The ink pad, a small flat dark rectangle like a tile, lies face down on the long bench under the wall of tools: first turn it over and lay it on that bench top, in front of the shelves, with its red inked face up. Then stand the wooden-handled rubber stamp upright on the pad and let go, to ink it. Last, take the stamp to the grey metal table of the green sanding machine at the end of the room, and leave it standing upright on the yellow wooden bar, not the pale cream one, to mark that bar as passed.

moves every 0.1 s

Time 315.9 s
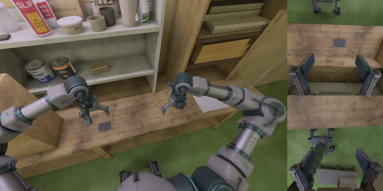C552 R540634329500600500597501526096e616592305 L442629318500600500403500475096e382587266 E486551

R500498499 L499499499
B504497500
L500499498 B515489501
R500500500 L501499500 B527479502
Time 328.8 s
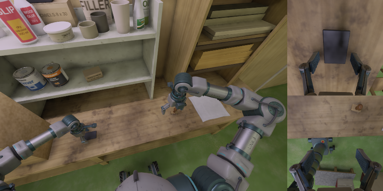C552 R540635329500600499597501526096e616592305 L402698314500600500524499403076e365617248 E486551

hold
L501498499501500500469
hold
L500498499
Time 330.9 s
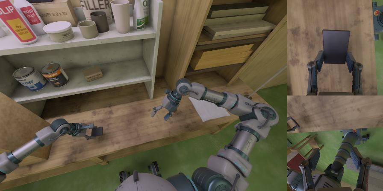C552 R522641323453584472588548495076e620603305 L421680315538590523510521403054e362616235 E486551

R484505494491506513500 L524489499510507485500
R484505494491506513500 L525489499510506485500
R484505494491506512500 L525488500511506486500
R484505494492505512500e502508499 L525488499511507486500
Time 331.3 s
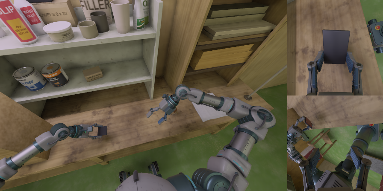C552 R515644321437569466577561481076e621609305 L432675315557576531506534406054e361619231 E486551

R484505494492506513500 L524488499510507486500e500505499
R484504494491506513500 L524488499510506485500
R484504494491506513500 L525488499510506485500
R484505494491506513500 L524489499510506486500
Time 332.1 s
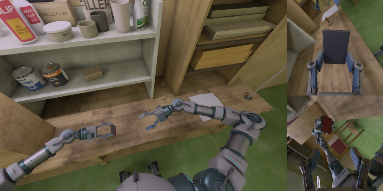C552 R500649317412531465546574451076e622620304 L452666315587535534508558419054e362628231 E486551

R484504494492505513500 L524488499510506485500
R484505494491506513500 L524488499510506486500
R484505494491507513500 L524487498510506486500
R485504494491506512500 L523488498510506486500
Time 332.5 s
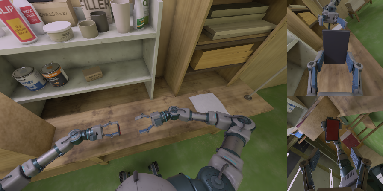C552 R493651315405510471527573437076e620630305 L462661315595512529514567427054e364639235 E486551

R488503495493505510500 L519490498509505489500e510523511
R492502497495504507500 L513492498506504492500
R496500498497502504500 L507495498503502495500
hold
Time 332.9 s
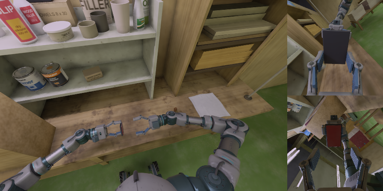C552 R490652314403500474518571431076e618638305 L467659315597500525518571431054e367647238 E486551

hold
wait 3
R501498498
hold
R501498498
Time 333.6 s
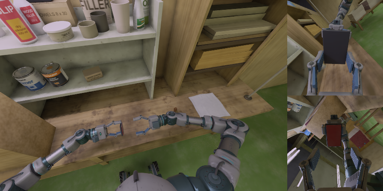C552 R490652314403500475518571431076e619639304 L467659315597500525518571431054e368647238 E486551

hold
hold
R494497498
R486496496
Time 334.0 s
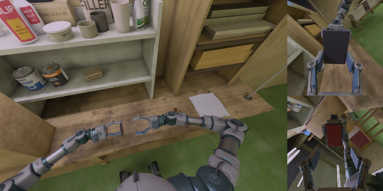C552 R488651313403500474518570431076e618639305 L467659315597500525518571431054e367647238 E486551

R478496493499500499500e483501516
R473496492498500499500e479501519
R474495492
R479496493
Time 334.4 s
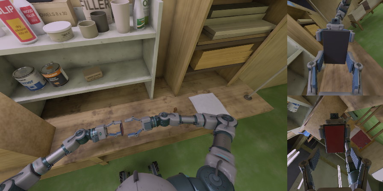C552 R478650310403500474519569430076e610640312 L467659315597500525518571431054e368647238 E486551

R484497495
R488498496500501500500
R491499497
R494499497
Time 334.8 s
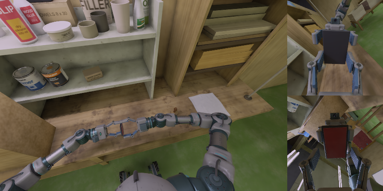C552 R473650309403500475518569430076e605641315 L467659315597500525518571431054e368647238 E486551

R497499498
hold
hold
R501498499500500500469
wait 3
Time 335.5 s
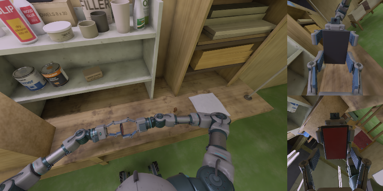C552 R472650309403500475519569430076e604641316 L467659315597500525518571431054e368647238 E486551

hold
hold
hold
hold
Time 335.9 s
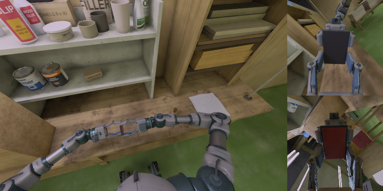C552 R472650309403500475519569430054e604641315 L467659315597499525518570431054e368647238 E486551

hold
hold
L501499499500500501526
hold
hold
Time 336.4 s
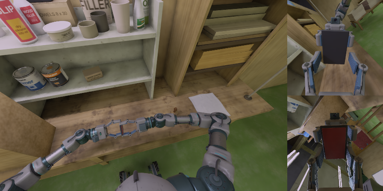C552 R472650309403500475518569430054e604641315 L467659315597500525518570431076e368647238 E486551

L501499499501500500500
hold
hold
L497498498
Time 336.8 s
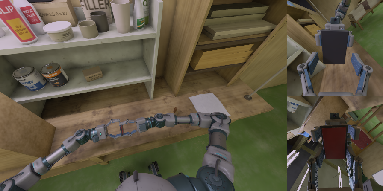C552 R472650309403500475518569430054e604641315 L467659315597500525518571432080e368647238 E486551

L490498497
R501500499501499499500 L482498494
R502503500504497497500 L474499492
R503505501507495494500 L472497488
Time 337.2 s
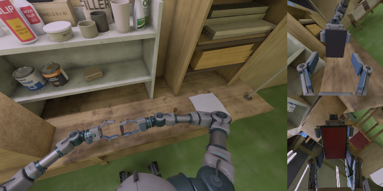C552 R473651309404504472522571433054e604640316 L458659312597500526518571432080e366645232 E486551

R504508502510493490500 L473495482
R504510503512491489500 L481491472
R505510504512491488500 L490487463
R506510504512491488500 L498484458
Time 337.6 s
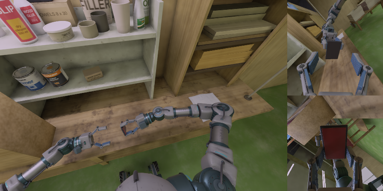C552 R475656311410524463541576449054e601626321 L451655299597500526518571432080e362637219 E486551

R506510504512491488500e485465510 L502483457
R506511503512491489500e483466509 L504485462
R506511504512491489500e482469508 L503489470
R506510504512491488500e483471506 L502492481
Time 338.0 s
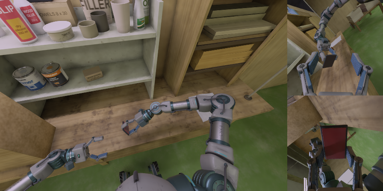C552 R477661312421545457559575470054e596611324 L452650285597500526518571432080e361626206 E486551

R505510505513491488500e481473506 L502496491
R505509504513491489500e478473505
R506512503512491489500
R506509505512491489500
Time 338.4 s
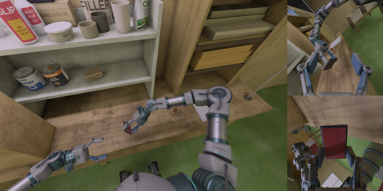C552 R479667315436564458573568492054e588602327 L452650284597500525518571432080e361625205 E486551

R506510504512491488500 L501498500
R506510504512492489500
R506509504513492489500
R506509505513491489500e472475498
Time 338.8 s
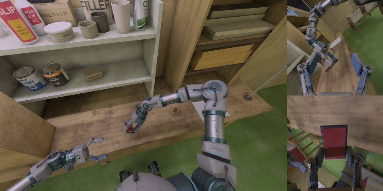C552 R481672317453581464583554514054e578592327 L452650285597500525518571432080e361625206 E486551

R506509505512491489500
R506509504512491489500
R506509504512491489500
R506509504512491488500e472487497
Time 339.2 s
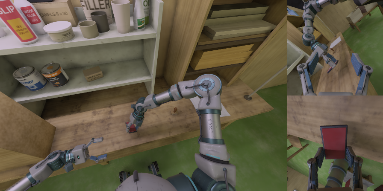C552 R483677319472592474587536533054e566582325 L452650284597500525518571432080e361625205 E486551

R506508504513492489500e476493498
R506508504513492489500e478496499
R506507504512491489500e477498499
R505506504512491489500e476499499
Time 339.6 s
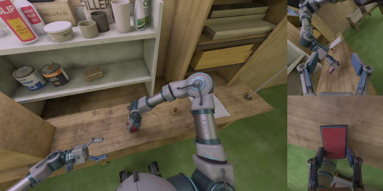C552 R485681321490599489586514550054e557579324 L453650284597500525518571432080e361625205 E486551

R504506503512491489500e477500499
R504512503510493492500e483511504
R505525503505497496500e495528512
R505529503e499532513
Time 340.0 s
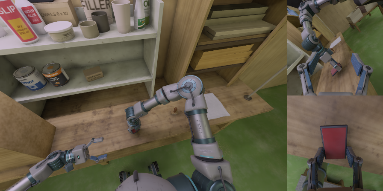C552 R487689323500600500582500557054e551584326 L453650284597500525518571432080e362625206 E486551

R503521501e498522508
R501511500
R501507499
R501505499
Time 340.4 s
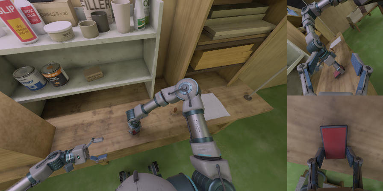C552 R487695323500600500582500557054e550590328 L453650284597500525518571432080e362625205 E486551

R501505499e500509503
R501503499e501510503
R501501499e501506502
Re499504501
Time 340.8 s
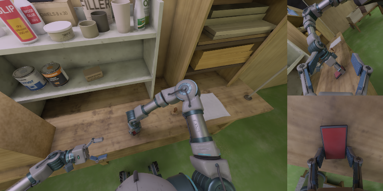C552 R487697323500600500582500557054e551593329 L453650284597500525518571432080e362625205 E486551

hold
hold
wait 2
R502498499 L502498499
hold
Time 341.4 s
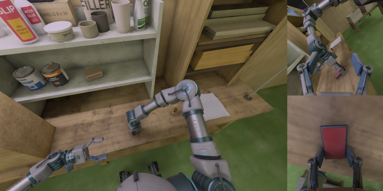C552 R487696323500600500582500557054e551593329 L453650284597500525518571432080e362625205 E486551

R502498500 L502499499
hold
hold
R501501499
R501502499
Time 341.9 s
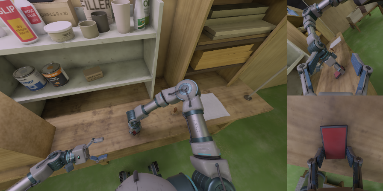C552 R487697323500600500582500557054e551594329 L453650284597500525518571432080e362625206 E486551

R501501499
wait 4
R501500499
hold
hold
R501500499501500500522
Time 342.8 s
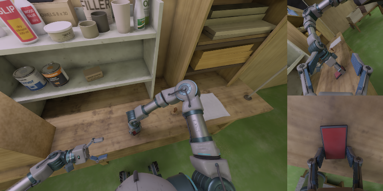C552 R487697323500600500582501557054e551594330 L453650284597500525518571432080e362625206 E486551

hold
hold
hold
hold
hold
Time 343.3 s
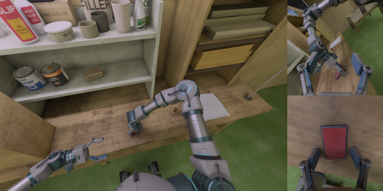C552 R487698323500600500582500557076e551594329 L453650284597500525518571432080e362625206 E486551

R501492499
R501482499
R502468500
R503454500
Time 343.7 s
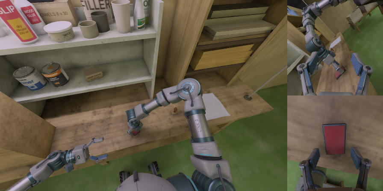C552 R487691323500600501582500557076e554590328 L453650284597500525518571432080e362625205 E486551

R512452504499501500500e522476491
R526459512499503499500e532480491
R538472518499505499500e541488492
R546487522500506500500e544497493
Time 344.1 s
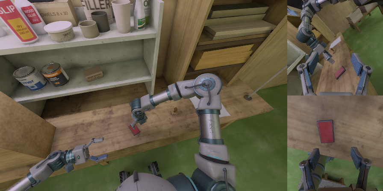C552 R497674328500600500584500554076e568581324 L453650284597500525518571432080e362625206 E486551

R550497524500506500500e549510495
R551500524500507499500e550518495
R551501524500507499500e548525494
R551502524500507499500e545525491
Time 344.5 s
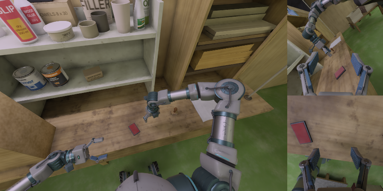C552 R517673338499600500589500545076e590587321 L453650284597500525518571432080e361625205 E486551

R551502524500507499500e542524488
R551501524500506499500e538523486
R551501524500506499500e533516484
R550501524500507500500
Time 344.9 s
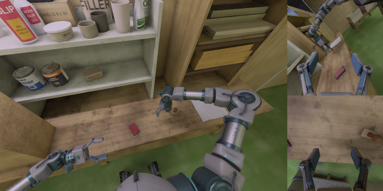C552 R538674349500600500593501537076e607596315 L452650284597500525518571432080e361625205 E486551

R550501524500507500500e526515484
R551501523500506499500e522517486
R545501520501506499500e516514489
R535500516501505499500
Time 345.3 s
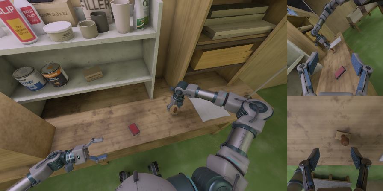C552 R557675360499600500596501528076e617602308 L452650284597500525518571432080e361625205 E486551

R522500510
R509499504500501499500
hold
hold
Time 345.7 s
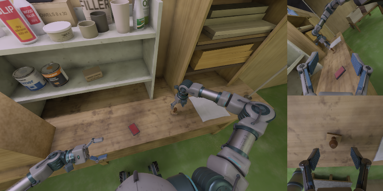C552 R563675363500600500597500526076e618604307 L452650284597500525518571432080e361625205 E486551

hold
hold
hold
R499498500
hold
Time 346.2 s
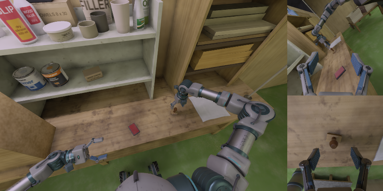C552 R563675363500600500597500526076e618603307 L452650284597500525518571432080e361625205 E486551

R499498499
hold
hold
R499504500500500500486
R498511501
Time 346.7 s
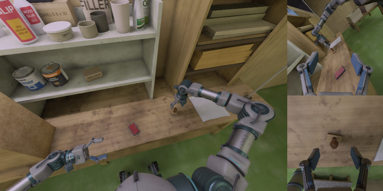C552 R562676363500600500597500526072e618604307 L452650284597500525518571432080e361625205 E486551

R498515501
R499516500
R499514499
R500512499
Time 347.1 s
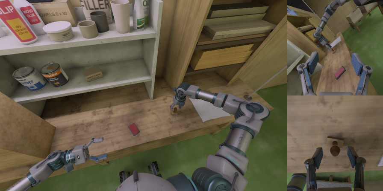C552 R562683363500600499597500525062e616606309 L452650284597500525518571432080e361625205 E486551

R500509499501500500500
R500507499
R500503499
hold
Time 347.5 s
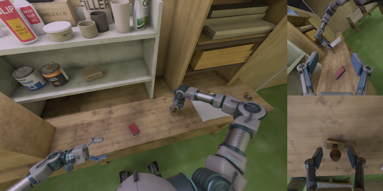C552 R561686363500600500597500525062e616607310 L452650284597500525518571432080e361625205 E486551

hold
R501498499500500500460
R500498499500500500460
R500498499500500500460
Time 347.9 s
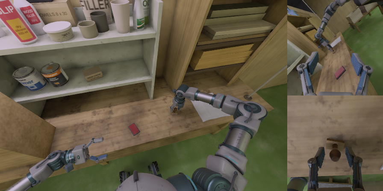C552 R562686363500600500597500525045e616607310 L452650284597500525518571432080e361625205 E486551

R500499499500500500470
hold
hold
hold
hold
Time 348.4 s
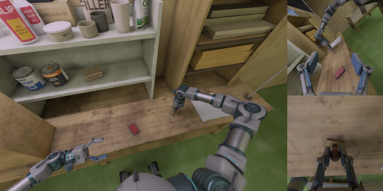C552 R562686364500600500597500525024e616607310 L452650284597500525518571432080e361625205 E486551

R500490499
R499481498
R495471497e500489498
R489467494500502500500e498486499
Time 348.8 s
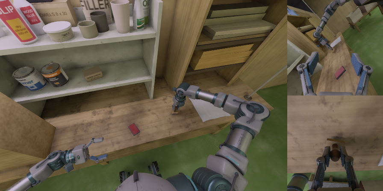C552 R561680363500600500597500525024e617605309 L452650284597500525518571432080e361625205 E486551

R476474489500508500500e490486506
R463486483500515500500
R454493480500518500500
R450496477500518501500
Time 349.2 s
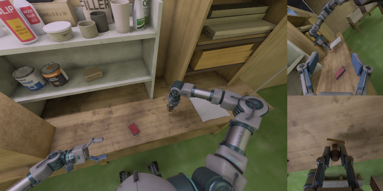C552 R547672357500600500600499507024e611600312 L452650284597500525518571432080e361625205 E486551

R450498476500518501500e472489518
R450498476500518501500e467489519
R449498477500518501500e463489519
R449499477500518501500
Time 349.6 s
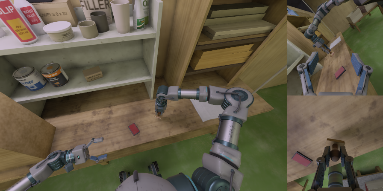C552 R525672346501600500598499480024e597595320 L452650284597500525518571432080e361625205 E486551

R450498477500519501500
R450498476501519501500
R450498476501518501500e454491512
R450499477500518501500e452493510
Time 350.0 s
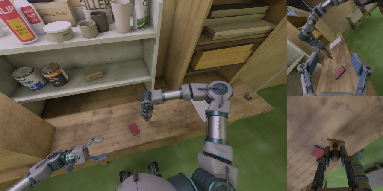C552 R504672336501600500589499454024e579591326 L452650284597500525518571432080e361625205 E486551

R452500478500519502500e453495507
R457503480500518502500
R470509486500512501500
R483515491500505501500
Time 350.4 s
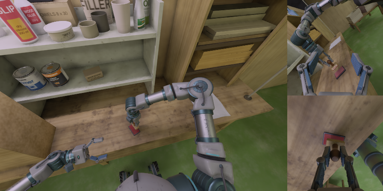C552 R486674328501600500575499434024e561590329 L453650284597500525518571432080e362625205 E486551

R494517497
R500516499
R502511499
R501507499
